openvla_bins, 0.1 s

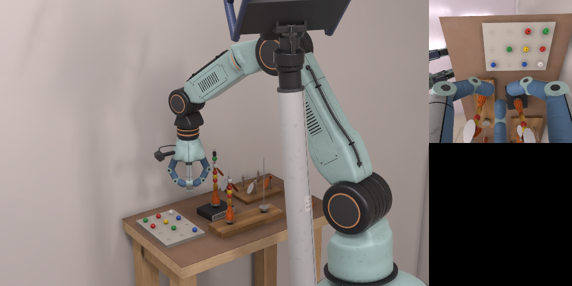R -68 122 1898, 1 93 37, -5 -36 93, 21, tips 0 -19 132, 16 9 133, -16 9 132. Base. Camera 937, -2 -93 -36

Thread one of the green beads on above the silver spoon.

119 144 133 128 127 127 38 128 128 128 128 128 128 128 128 128 128 128 128
